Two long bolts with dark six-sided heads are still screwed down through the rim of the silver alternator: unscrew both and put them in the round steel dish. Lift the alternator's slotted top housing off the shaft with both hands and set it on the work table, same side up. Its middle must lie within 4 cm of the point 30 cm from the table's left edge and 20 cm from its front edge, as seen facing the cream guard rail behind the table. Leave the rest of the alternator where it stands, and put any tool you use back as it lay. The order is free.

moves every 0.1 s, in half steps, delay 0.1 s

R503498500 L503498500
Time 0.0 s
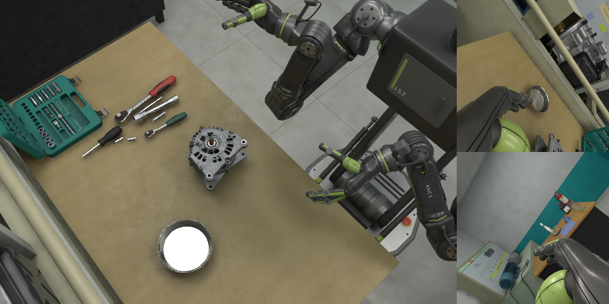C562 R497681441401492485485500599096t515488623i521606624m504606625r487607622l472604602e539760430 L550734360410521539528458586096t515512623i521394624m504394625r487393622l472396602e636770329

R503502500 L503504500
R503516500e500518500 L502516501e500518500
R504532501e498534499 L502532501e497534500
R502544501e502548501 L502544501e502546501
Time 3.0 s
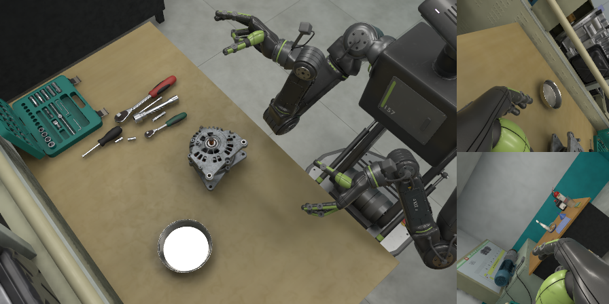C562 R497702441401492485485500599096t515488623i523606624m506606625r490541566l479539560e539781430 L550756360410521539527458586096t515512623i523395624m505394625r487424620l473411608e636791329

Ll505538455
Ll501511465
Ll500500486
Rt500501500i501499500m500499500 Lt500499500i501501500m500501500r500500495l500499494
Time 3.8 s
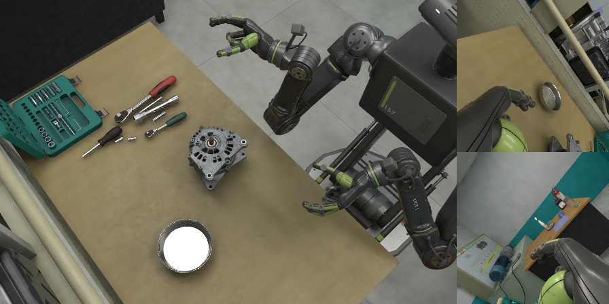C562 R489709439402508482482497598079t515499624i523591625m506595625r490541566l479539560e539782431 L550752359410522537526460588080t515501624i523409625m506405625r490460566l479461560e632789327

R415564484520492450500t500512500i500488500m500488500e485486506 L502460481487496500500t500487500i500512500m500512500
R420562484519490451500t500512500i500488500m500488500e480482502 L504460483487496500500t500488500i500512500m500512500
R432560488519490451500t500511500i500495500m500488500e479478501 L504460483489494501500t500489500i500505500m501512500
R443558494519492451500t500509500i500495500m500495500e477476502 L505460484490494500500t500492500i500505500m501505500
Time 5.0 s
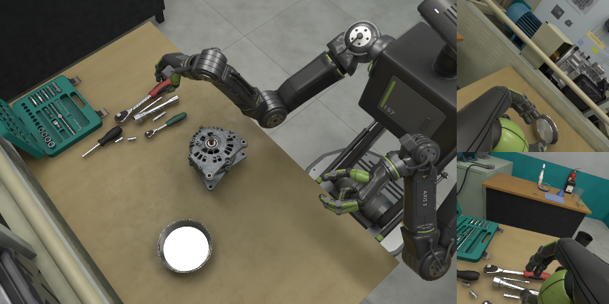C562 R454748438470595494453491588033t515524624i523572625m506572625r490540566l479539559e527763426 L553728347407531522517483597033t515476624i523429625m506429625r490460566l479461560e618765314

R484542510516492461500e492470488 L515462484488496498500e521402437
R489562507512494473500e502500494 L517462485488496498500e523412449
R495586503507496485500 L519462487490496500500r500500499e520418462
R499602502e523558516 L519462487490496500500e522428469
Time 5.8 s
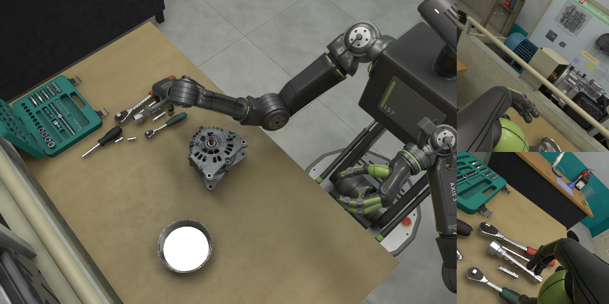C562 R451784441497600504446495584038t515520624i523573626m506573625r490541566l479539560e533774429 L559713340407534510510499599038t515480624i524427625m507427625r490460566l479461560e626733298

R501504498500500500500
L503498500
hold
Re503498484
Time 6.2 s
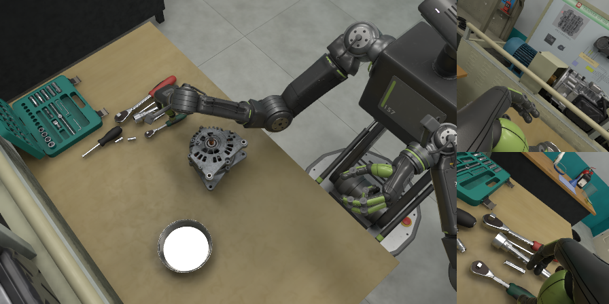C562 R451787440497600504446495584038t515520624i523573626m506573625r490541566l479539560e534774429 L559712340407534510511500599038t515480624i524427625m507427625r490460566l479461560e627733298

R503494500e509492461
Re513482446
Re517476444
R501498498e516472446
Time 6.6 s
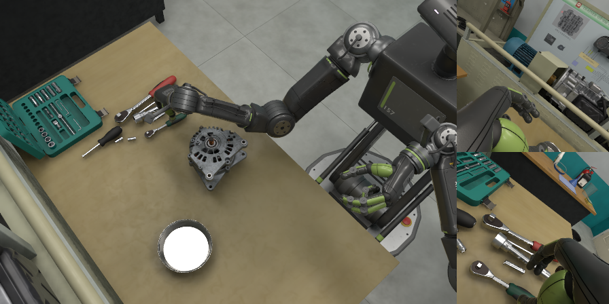C562 R451786441497600504447495584038t515520624i523573626m506573625r490541566l479539560e536771419 L559712340407534510511500599038t515480624i524427625m507427625r490460566l479461560e626733298

R501498498e515468447
Re515464450
Re512460453
R501496498502498501500e510460459
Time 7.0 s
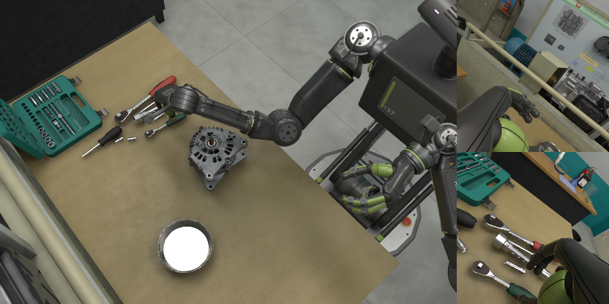C562 R451786441497600504447495585038t515520624i523573626m506573625r490541566l479539560e538763408 L559712340407534510511500599038t515480624i524427625m507427625r490460566l479461560e626733298

Re506474477
hold
hold
R509530508498500499500e504530514
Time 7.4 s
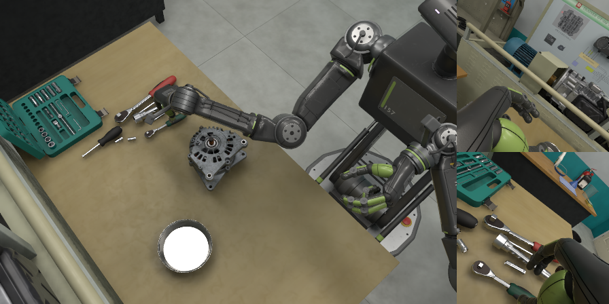C562 R451786440497600504446495584038t515520624i523573626m506573625r490541566l479539560e539759405 L559712340407534510511500599038t515480624i524427625m507427625r490460566l479461560e627733298

R515558513497500497500e511556527
R512560510e510556532
R503538505e506538528 L502498501
R502524501e504524521
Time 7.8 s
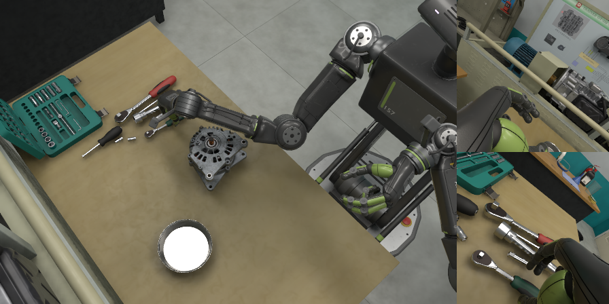C562 R453797442498600503446496584038t515520624i523573626m506573625r490541566l479539560e541770411 L559712340407534510511500599038t515480624i524427625m507427625r490460566l479461560e627733298

R503516500e500516516
R503508500
hold
hold
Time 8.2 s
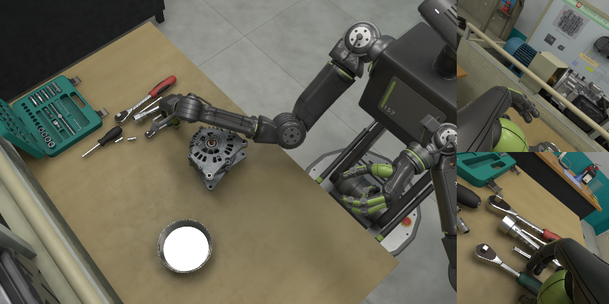C562 R453800442498600503446496584038t515520624i523573626m506573625r490541566l479539560e542772413 L559712340407534510511500599038t515480624i524427625m507427625r490460566l479461560e627733298

hold
hold
hold
R503494500
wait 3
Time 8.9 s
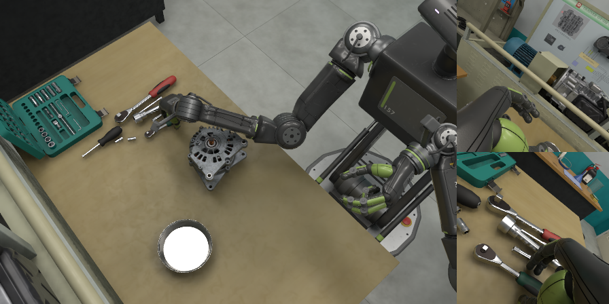C562 R453800442498600503446496584038t515520624i523573626m506573625r490541566l479539560e542772412 L559712340407534510511500599038t515480624i524427625m507427625r490460566l479461560e627733298

R500498503t500506500i500494500m500495500
R500500503e497508510
Rt500506500i500494500m500495500e497508510
Rt500505500i500494500m500495500
Rt500504500i500494500m500495500
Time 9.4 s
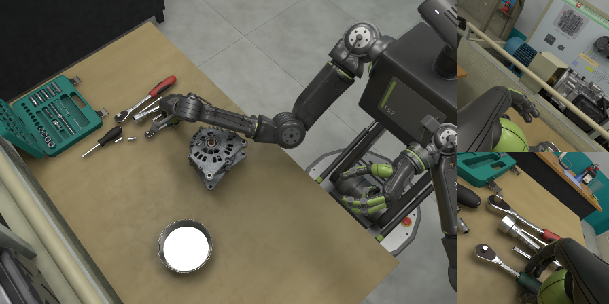C562 R453800442498600503446496584025t515527625i523567626m506568625r490541566l479539560e542773414 L559712340407534510511500599038t515480624i524427625m507427625r490460566l479461560e627733298

R502498501t500504500i500494500m500495500
Rt500504500m500495500
Rt499500500i500499500m500495500
Rt500505499i500495499m500498499
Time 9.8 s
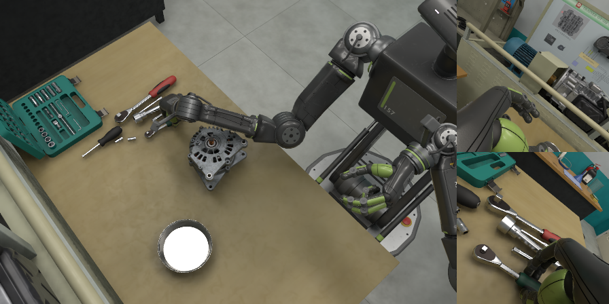C562 R453800442498600503446496584018t515529625i524562626m506562626r490541566l479539560e541773414 L559712340407534510511500599038t515480624i524427625m507427625r490460566l479461560e627733298

Rt501515495i499491497m500494497r500500498l500500498
Rt502525491i498487495m500490495r500500497l501500497
Rt502527490i497486495m500489495
Rt503529488i497484494m499487494r500500497l501501497
R502496501t503530487m499487493r500500497e498504509
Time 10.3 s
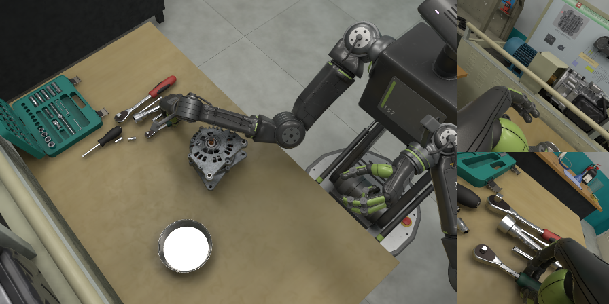C562 R453800442498600503446496584014t515531624i524561626m507561625r490540563l479539557e542773414 L559712340407534510511500599038t515480624i524427625m507427625r490460566l479461560e627733298

R502492501m499486493l500500498e496506512
R502488501i497483493r500500497l500500498e496504512
R503482500e495500506
R502474501r500501497l500501498
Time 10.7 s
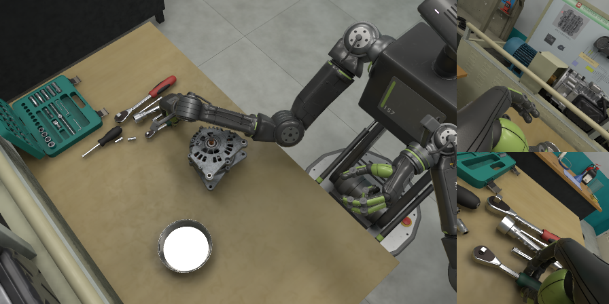C562 R453798442498600503446496584014t515532624i524561626m507561625r490540559l479540554e541774416 L559712340407534510511500599038t515480624i524427625m507427625r490460566l479461560e627733298

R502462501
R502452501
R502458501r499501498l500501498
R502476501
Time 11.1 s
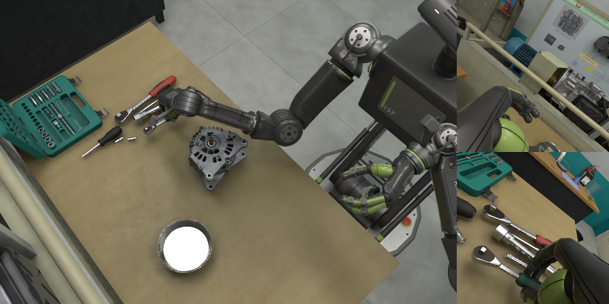C562 R453791442498600503446496584014t515532624i524561626m507561625r490541557l479541552e539771415 L559712340407534510511500599038t515480624i524427625m507427625r490460566l479461560e627733298

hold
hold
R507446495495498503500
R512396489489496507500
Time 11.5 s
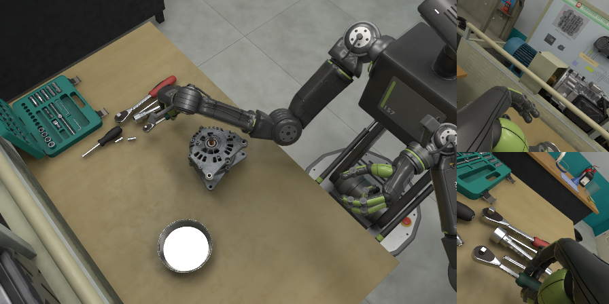C562 R453787442497600502446497584014t515532624i524561626m507561625r490542556l478542551e538769414 L559712340407534510511500599038t515480624i524427625m507427625r490460566l479461560e627733298

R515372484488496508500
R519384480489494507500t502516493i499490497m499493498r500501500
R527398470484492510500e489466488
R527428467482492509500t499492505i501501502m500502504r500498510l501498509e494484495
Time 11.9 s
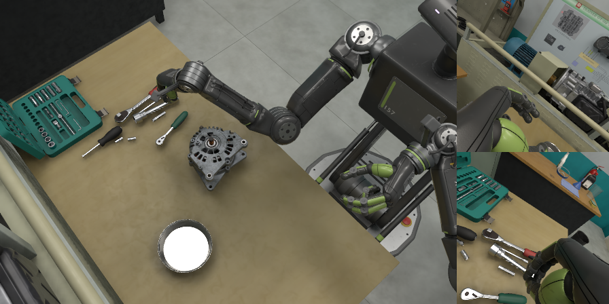C562 R457762436490599491442501581000t516547620i524552624m506551622r490542556l478542551e535760410 L559712340407534510511500599038t515480624i524427625m507427625r490460566l479461560e627733298

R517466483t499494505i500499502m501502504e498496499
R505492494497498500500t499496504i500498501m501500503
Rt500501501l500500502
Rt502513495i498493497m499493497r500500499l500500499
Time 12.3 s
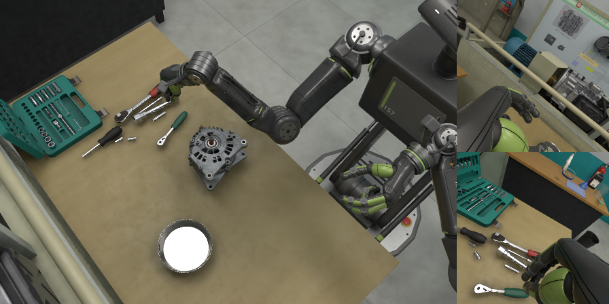C562 R459758433489599487440504580000t515541625i524551626m507553626r490540566l479539560e535759410 L559712340407534510511500599038t515480624i524427625m507427625r490460566l479461560e627733298

Rt503525489i496487495m499488493r500500497l500500497
R503506503503498500500t503525488i496488495r500500498l500500498
R499534507506488499500t502509495i499498498m499499497
R498560512510480498500t500487500i502513501m498515501r500500502l500500502
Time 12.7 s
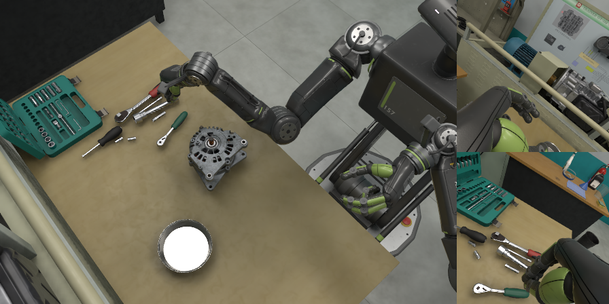C562 R458761434489599489437502577000t515544623i523551625m508551624r490540564l478539557e536762410 L559712340407534510511500599038t515480624i524427625m507427625r490460566l479461560e627733298

R497572513511478496500t500475501i503522501m498522502
R497572513513478497500i501520501m500519502r500500502
R499572514513476497500m500511500
R499572514513476497500i499504499e521556538
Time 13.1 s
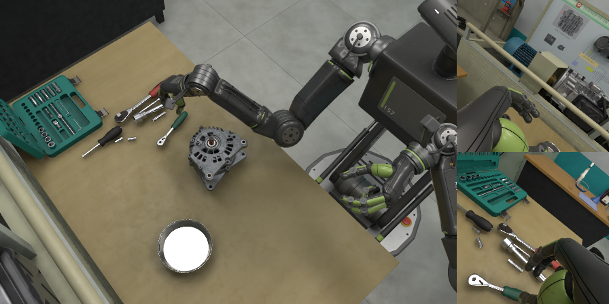C562 R458777437494600496424498566036t515521624i525572626m506573626r490540566l478539559e541773414 L559712340407534510511500599038t515480624i524427625m507427625r490460566l479461560e627733298

R497570513513478497500t500499500i499501499m500501500e517562558
R498570512510482498500e515560567
R501566506e515550564
R502556504e513536554
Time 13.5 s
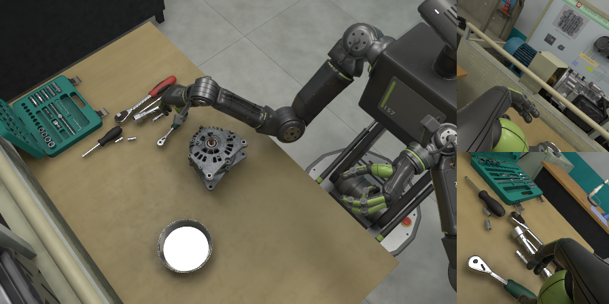C562 R457792440496600503417495555038t515520624i524573625m506574626r490540566l478539559e544785427 L559712340407534510511500599038t515480624i524427625m507427625r490460566l479461560e627733298

R502540501500500500500e511524537
R503528500e508516525
R503518500e505510519
R502510501e502506517
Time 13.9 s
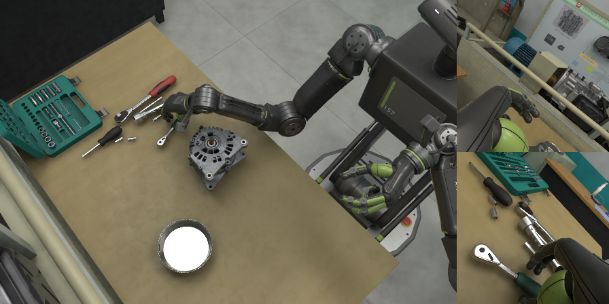C562 R457799440496600503417495555038t515520624i524573625m506574626r490540566l478539559e546789434 L559712340407534510511500599038t515480624i524427625m507427625r490460566l479461560e627733298

hold
hold
Rt499502500i500498500m500497500
R501494498t500505500i500495500m500494500e496502512
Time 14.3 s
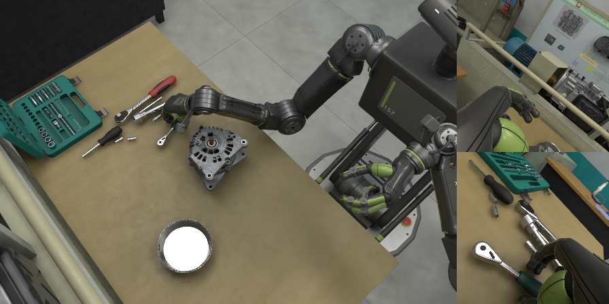C562 R457800440496600503417495555038t515520624i524573625m506573626r490540566l478539559e546789435 L559712340407534510511500599038t515480624i524427625m507427625r490460566l479461560e627733298

Rt500505500
Rt500504500i500495500m500494500
R502498501t500504500i500495500m500494500
Rt500504500i500495500m500494500
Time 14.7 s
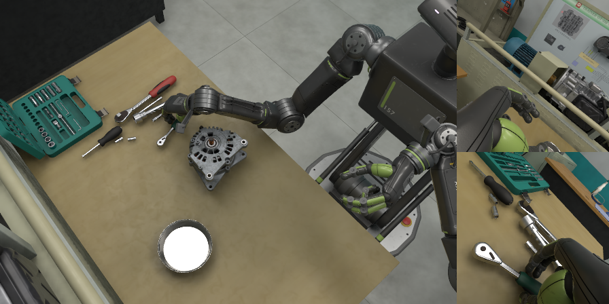C562 R457800440496600503417495555025t515526624i524567625m506565626r490540566l478539559e545789437 L559712340407534510511500599038t515480624i524427625m507427625r490460566l479461560e627733298

Rt500504500i500495500m500494499
Rt500504500i500495500m500494499
Rt500502500i500495500m500499500
Rt500499500i500495500
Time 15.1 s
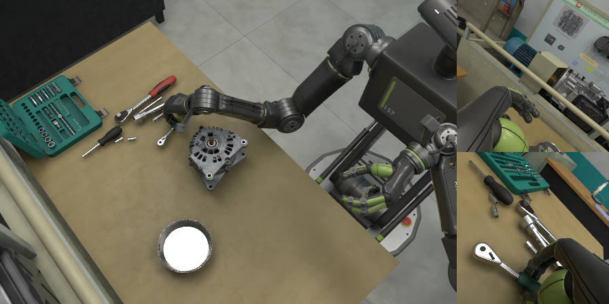C562 R457800440496600503417495555018t515528625i524561626m507561626r490540566l478539559e545789437 L559712340407534510511500599038t515480624i524427625m507427625r490460566l479461560e627733298

Rt500504499i500498499m500497499
Rt500512497i499496498m500493497r500501498l501500499
R503496500t501519494i498493497m499491496r500500497l501500497 L499498502500502500500
R503492500t502521494i498492497m499491496r500500497 L479496504500512500500
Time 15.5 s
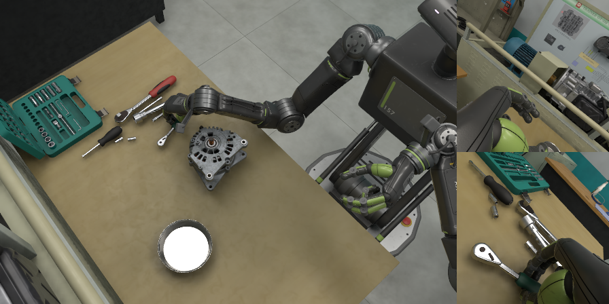C562 R457800440496600503417495555016t515529624i524560625m507560625r490540564l479539558e545789437 L559712340407534510511500599038t515480624i524427625m507427625r490460566l479461560e627733298

R502486501r500500497l501500497e494498513 L458496504500524500500
R500472500t502519494r500500497e485494521 L448496504500528500500
R502456501499500502500i499491497r500500497l500500498e480488515 L448496507500530500500
R501434498488494506500t501518494r500500497l500500498 L448496507500530500500
